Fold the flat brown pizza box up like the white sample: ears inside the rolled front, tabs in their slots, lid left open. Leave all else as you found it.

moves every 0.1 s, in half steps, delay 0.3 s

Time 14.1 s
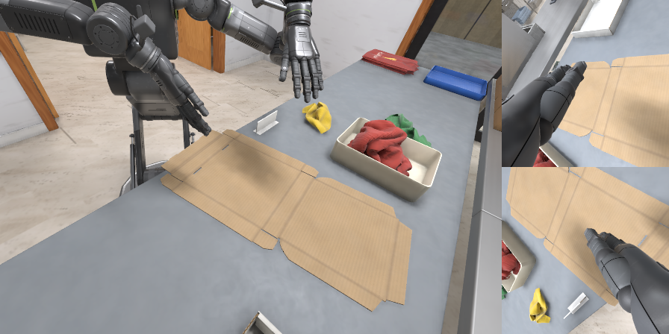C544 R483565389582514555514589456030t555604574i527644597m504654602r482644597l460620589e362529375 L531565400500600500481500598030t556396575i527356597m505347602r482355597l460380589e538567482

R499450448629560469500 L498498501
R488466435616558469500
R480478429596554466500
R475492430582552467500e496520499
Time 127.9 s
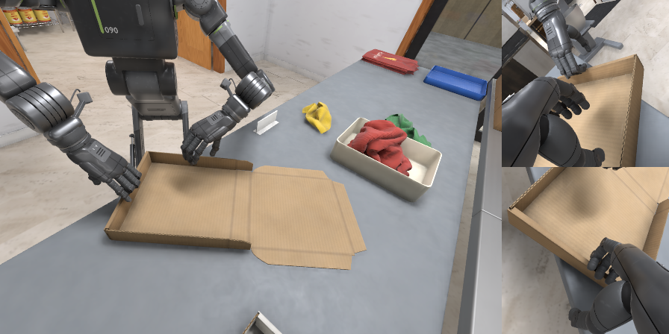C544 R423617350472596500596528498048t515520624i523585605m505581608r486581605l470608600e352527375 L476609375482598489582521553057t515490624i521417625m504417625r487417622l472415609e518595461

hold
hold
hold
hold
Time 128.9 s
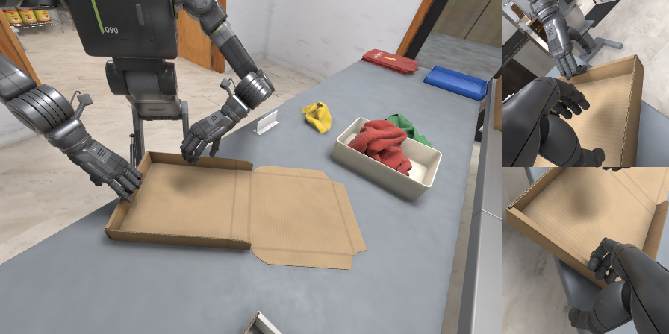C544 R423618349473596500596527498048t515520625i523585605m505580607r486581605l470608600e351527375 L476609375482598489582521553057t515490624i521417625m504417625r487417622l472415609e518596460

R513468500502504499500 L557500514498478501500
R542464500500508492500 L555498517499478502500
R569476500497512484500 L556498518499478502500
R587490498498516480500 L556498518498478501500
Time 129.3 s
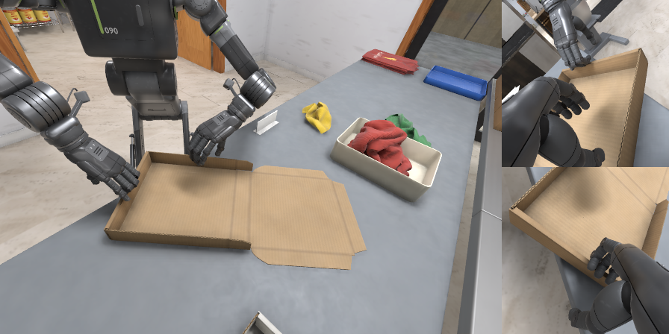C544 R422616349473596501596527497050t515520625i523585605m505585611r486581605l470608600e350526375 L481609376483598487578521559057t515490624i521417625m504417625r487417622l472415609e519595463

R597502495497516478500 L555500517498478501500
R599504495497516478500 L555500515498478501500
R597502495495518476500 L553500515498478501500
R591502497495516478500 L551498516500480500500
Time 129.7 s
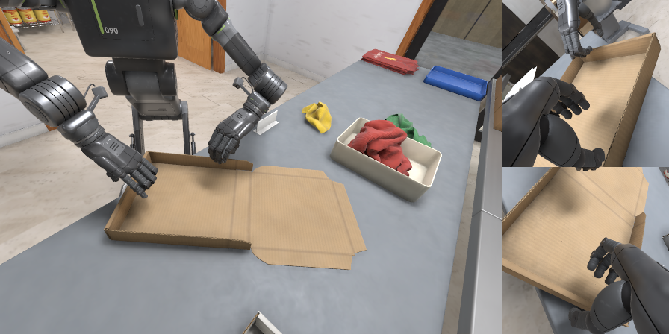C544 R438612349484599502598517489050t515520625i523585605m505585611r486581605l470608600e356525375 L493609379484597483568523570057t515490624i521417625m504417625r487417622l472415609e522594473

R559500501497510484500 L533498511500486500500
R523498501
hold
hold
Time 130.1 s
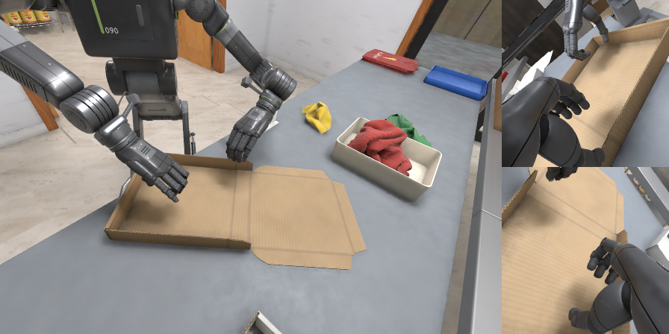C544 R458614348498600501597502478050t515520625i523585605m505585611r486581605l470608600e368529376 L504610382486597481557524579057t515490624i521417625m504417625r487417622l472415609e523592481

hold
hold
hold
L499498504
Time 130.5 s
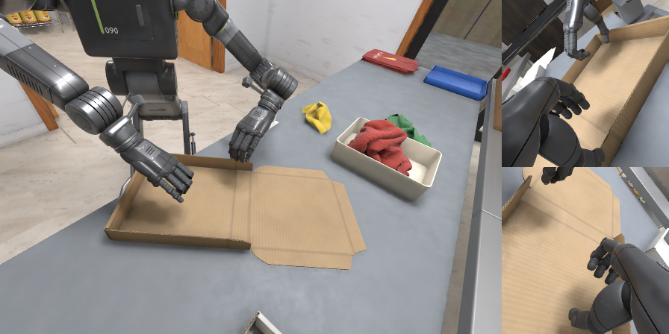C544 R459613348500600501597500477050t515520625i523585605m505585611r486581605l470608600e369530376 L504610382486597480556524579057t515490624i521417625m504417625r487417622l472415609e523592482

L498498507
L497496505
hold
hold
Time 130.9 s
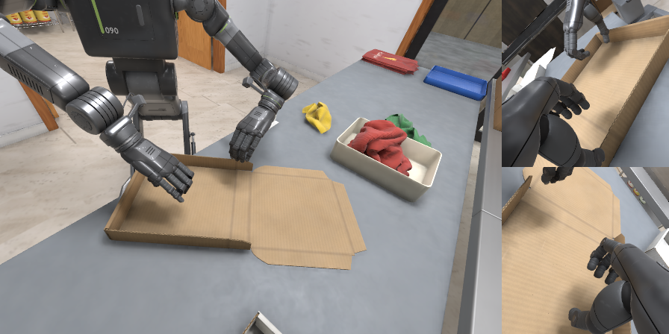C544 R459613348500600501597500477050t515520625i523585605m505585611r486581605l470608600e370530376 L505610382486597480556524579057t515490624i521417625m504417625r487417622l472415609e523592482

hold
Ri500500501
Rt500494501i499504509m500502502r500501501
Rt500484502i499513517m500505506r500505507
Rt500474500i498518517m499515512r501514513l501498501
Rt501475497i499519507m499515510r501519514l501497502
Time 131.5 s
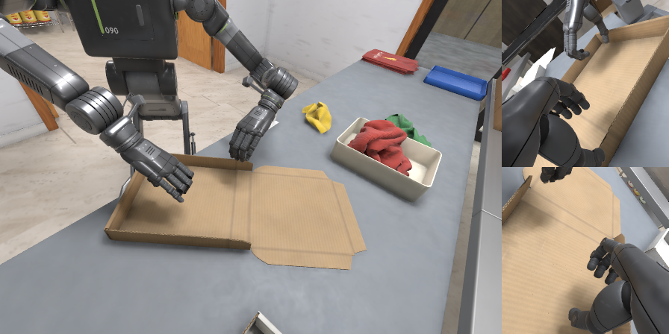C544 R459613348500600501597500477051t515520625i523585606m505585611r486581605l470608600e370530376 L505610383486597480556524579057t515490624i521417625m504417625r487417622l472415609e523592483

Ri499504503r501516509l502497502
Rt500493498i499501500m500506502l501497502
Rt500497499m500505502r500504501l501499501
R498498501r500503500
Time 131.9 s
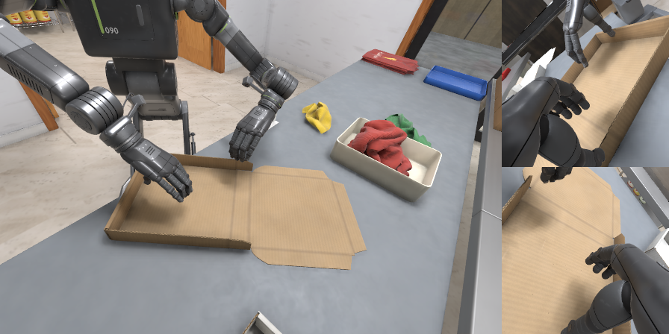C544 R459613348500600501597500477096t515492624i522607623m504601623r487599620l471606601e370530376 L505610383486597480556524579057t515490624i521417625m504417625r487417622l472415609e523592483

hold
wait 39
R499504502 L498500501
R499530502 L498510501
R496556501 L499520502
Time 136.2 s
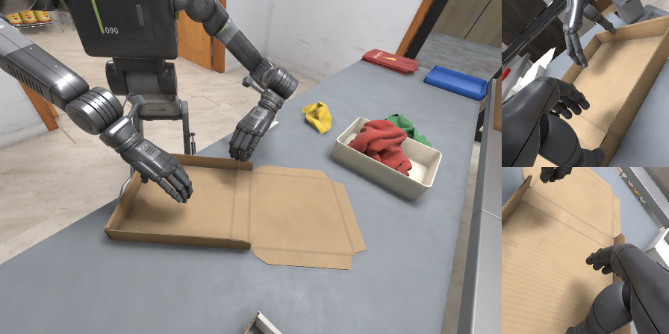C544 R459613348500600501597500477096t515488623i521606624m504607626r487607622l472604602e370530376 L505610383486597480556524579057t515490624i521417625m504417625r487417622l472415609e523592483

R496566501 L499528502
R498556501 L498528501
R499542502 L496528501
R498532501 L498526501
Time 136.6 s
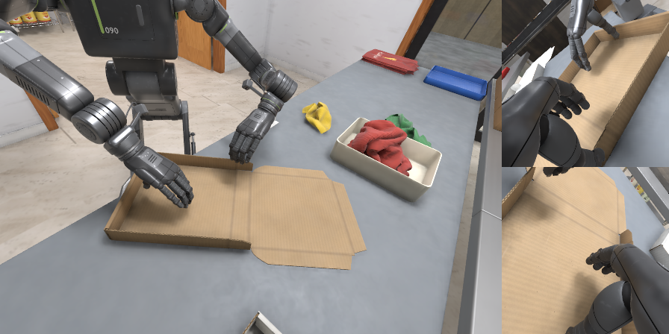C544 R459621348500600501597500477096t515488623i521606624m504607626r487607622l472604602e371534376 L505613383486597480556524579057t515490624i521417625m504417625r487417622l472415609e523593483

R495532504 L498528499
R495538504 L498526494
R495538504 L501518477
L504508457
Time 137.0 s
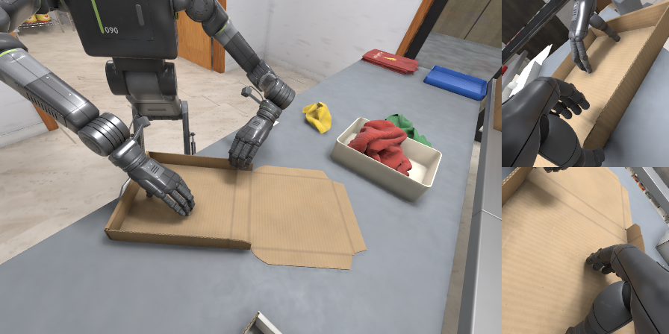C544 R459627348502600499597498477096t515488623i521606624m504606625r487607622l472604602e372541377 L505618383486597480556524579057t515490624i521417625m504417625r487417622l472415609e521595484

Rt500502501m499503501 L496502447
Rt500503501 L489500449
Rt500504501m499505502 L478498455
L467500462
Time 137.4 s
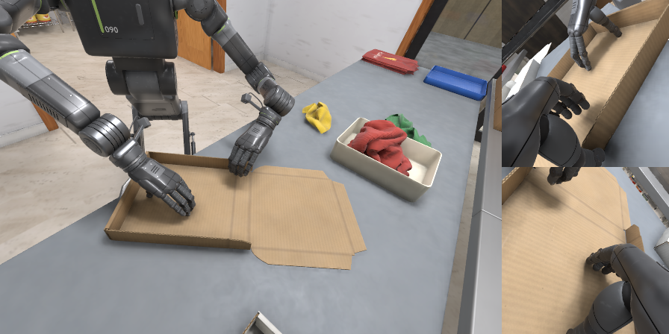C544 R460628348503600498597497477096t515485622i521606624m505604624r487607622l472604602e372542377 L505622378486597480556524579057t515490624i521417625m504417625r487417622l472415609e519596480

Rt500505501m498506502 L459504475t501497500e481516479
Rt500506502 L454504487
Rm498506502 L452506500
Rt500506502m498507502 L456506507t501497500
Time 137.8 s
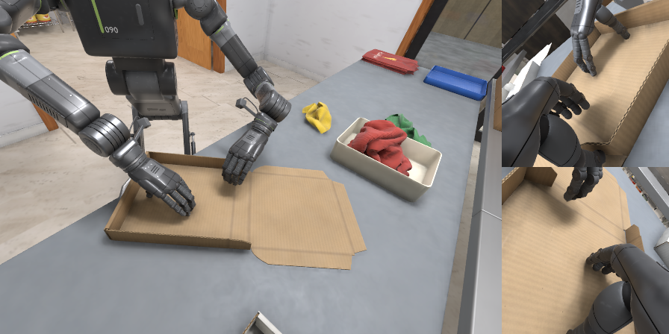C544 R460628348503600498597496477096t515485622i521606624m505604624r487607622l472604602e372542377 L500622370486597480556524579059t515491624i521417625m504417625r487417622l472415609e518597472

L471504507t502497500
R493538504505500509500t500507501
Rm497508500
Rt500508501 L503504495t503501501
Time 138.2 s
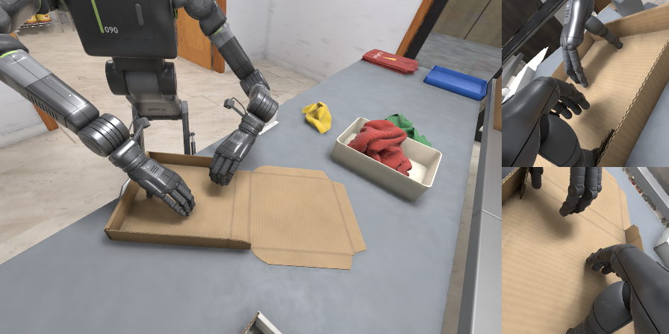C544 R460627348504600498597496477096t515486622i521606624m505604625r487607622l472604602e372542377 L491622371486597480556524579056t513488624i521417625m504417625r487417622l472415609e515600471

Rt500507501m497508500 L508504470502498499500t503502501
Rt500505501 L515502441504496499500t503502501
L527486417509492495500t502502500
Rm496506501 L536472412514490491500t500501500
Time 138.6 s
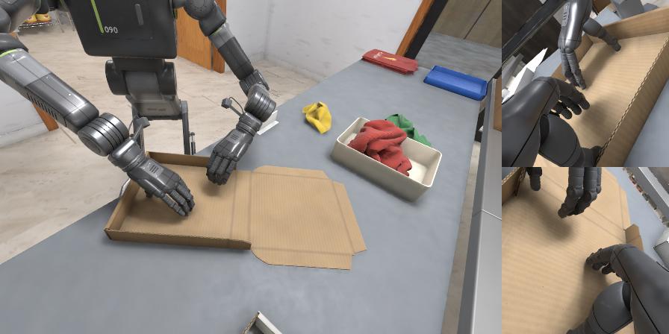C544 R459627348503600498597497477096t515488622i521606624m505606625r487607622l472604602e372541377 L490623371486597480556524579055t515487624i521417625m504417625r487417622l472415609e515600472

L543460407517486488500t499501499
Rm496507500 L544460405519484488500
Rt499505501m496508500 L544468397512478492500t499500500
L543480393503474497500t499500500
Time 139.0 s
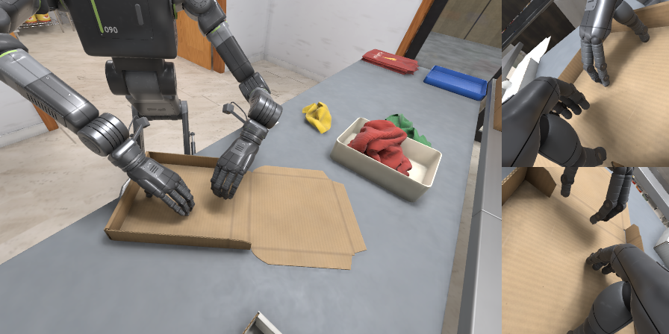C544 R459627348503600498597496477096t515487622i521606624m505606625r487607622l472604602e372542377 L496619356491599487553516583057t517489625i521417625m504417625r487417622l472415609e514597457

L541490389496472501500
Rm496508500 L538496392494474502500
L533514408496478499500
L525532430498484499500
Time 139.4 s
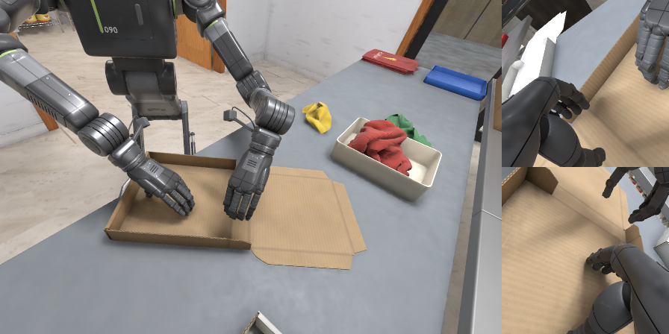C544 R459627348503600498597496477096t515487622i521606624m504606625r487607622l472604602e372541377 L505613336496600493540508591057t515489624i521417625m504417625r487417622l472415609e512588436

Rm496508500 L516554462499490498500
R495538504 L508564491501496498500
Rm497502500 L506552521506498498500
Rm498499501 L505522536506500498500
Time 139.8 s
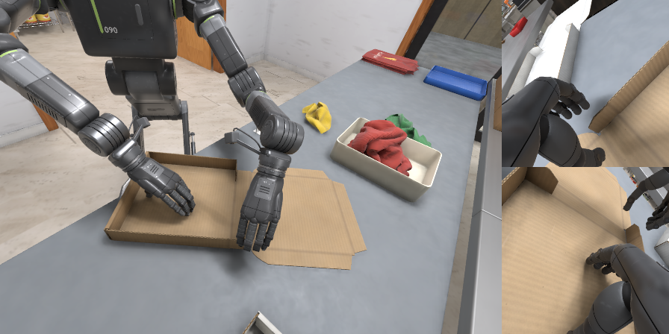C544 R459628348503600499597497477096t515487622i521606624m503610625r487607622l472604602e372541377 L511616320497600491527510596057t515489624i521417625m504417625r487417622l472415609e506580422

Rm499498501 L499506544506500498500
Rm499497502 L489502545
Rt499506501m499495502 L475504541
Rm499494502 L464506534i501502500
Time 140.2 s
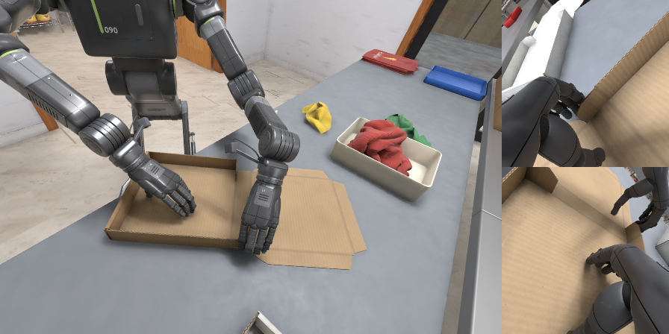C544 R459628348502600499597498477096t515486622i521606624m502613624r487607622l472604602e373541377 L512623325498600494526506596057t515489624i521417625m504417625r487417622l472415609e505583424

Rm500493503 L455508518
Rm500492503 L454508506i501502500
Rt498507502m500491504 L466506498
Rm500490504 L484504496
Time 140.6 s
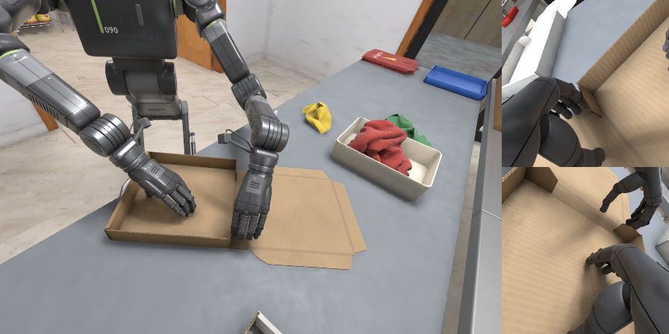C544 R460628348502600499597498476096t516486622i521606624m503613624r487607622l472604602e373541377 L506624333499600495526505596057t515489624i521416625m504417625r487417622l472415609e508589433

Rm500488504
Rm501488503
Rt498508501m501488503
Rm501487503 Li500499500
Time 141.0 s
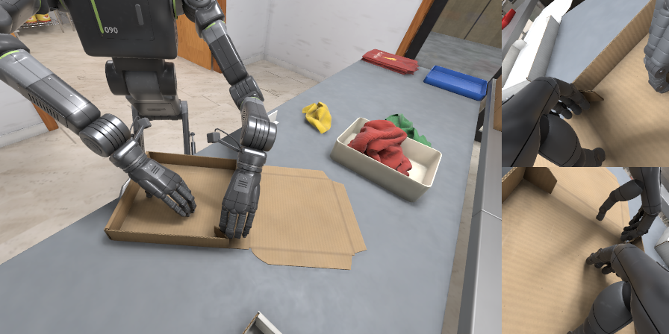C544 R460628348503600499597497476096t515485622i521606624m503611625r487607622l472604602e373541377 L501625333499600495526505596057t515489624i521418625m504417625r487417622l472415609e506591434

Rm501486503
Rt497509502m501485503
Rt497508502m501484503
Rm501483503 L500504494i500498500
L500504492
Rt497509502m501483503
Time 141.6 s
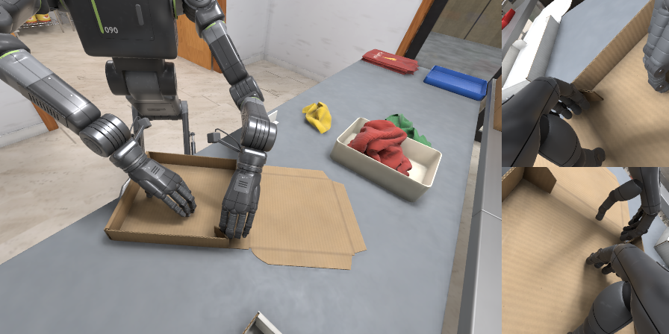C544 R460628347502600499597497476096t516485621i521606624m504611624r487607622l472604602e373541377 L501625333498600495526505596057t515489624i521418625m504417625r487417622l472415609e506591434

Rm501482504
Rt496508502m501481504
hold
Rm501480503
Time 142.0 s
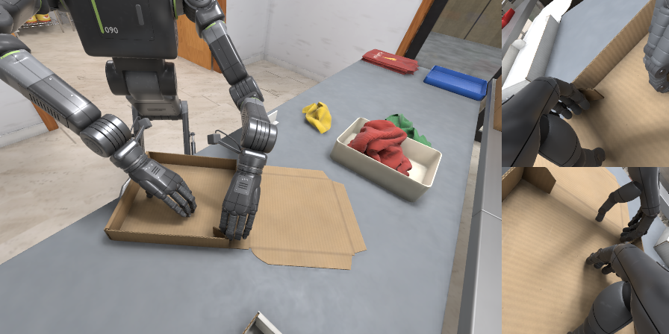C544 R460628347503600499597497476096t516485621i521606624m504610624r487607622l472604602e373541377 L501625333498600495526505596057t515489624i521417625m504417625r487417622l472415609e506591433

Rm501480503
Rm501480503
Rm501479503
L501500498t500502500i500497500m500498500r500498500l500498500
Rm502478503 L514500498t500507500i500490499m500493500r500493500l500494499
L532498501t500513500i500483499m500487500r500487500l500490498
Rm502477503 L541490504t500516500i500479498m500484500r500484500l500488496
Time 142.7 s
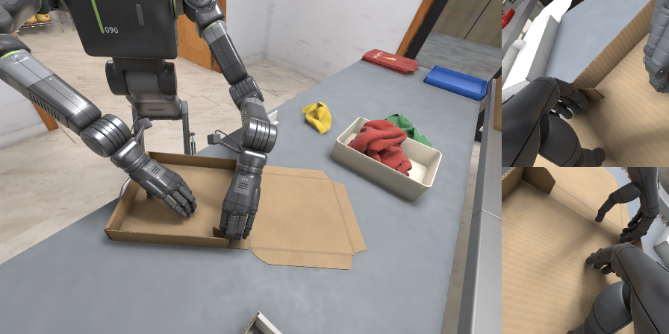C544 R460628347503600498597496476096t515484621i521606624m503609625r487607622l472604602e373541377 L501625333498600495526505596057t515489624i521417625m504417625r487417622l472415609e506591433

Rt496509501 L542482506t500517499i500480497m500483500r500486500l500488494
Rm501477503 L536464510502502499500i500491499l500493496
Rm501476503 L529446514504504499500i500499500r500494500l499494497
R486524509 L514440517504506499500i500504502
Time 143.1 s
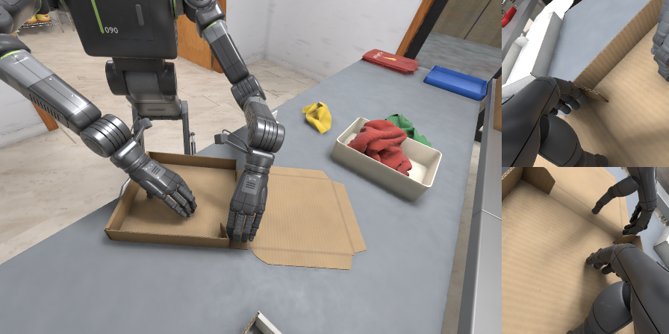C544 R460628347503600498597496476096t515484621i521606624m504609625r487607622l472604602e373541377 L506625333498600495526505596084t515502625i521400625m504405625r487404622l472404607e508590434

R486508509t496507501m501475503 L495446518504508499500l499496498
R488486508m501475503 L484452522502512499500
R488462508t500500501m501479502 L482452522502512499500
R490428507t503497501m501490501 L482450524502512499500
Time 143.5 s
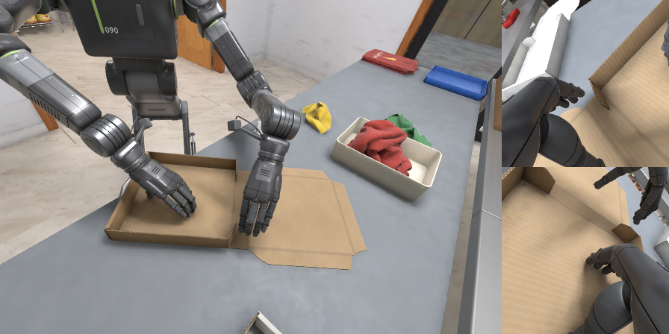C544 R460627347503600499597497476096t514487622i521606624m504608625r487607622l472604602e373541377 L512615336499600496529504596096t515512623i521393624m504394625r487394622l472397603e512586434

R491398505t504496500m500512499 L483450526502510499500
R478390509m499518498 L483450526502510499500
R458396513m499518497e446426502 L480452525502512499500e506492500
R443404518m499511498e433430506 L482452522502512499500
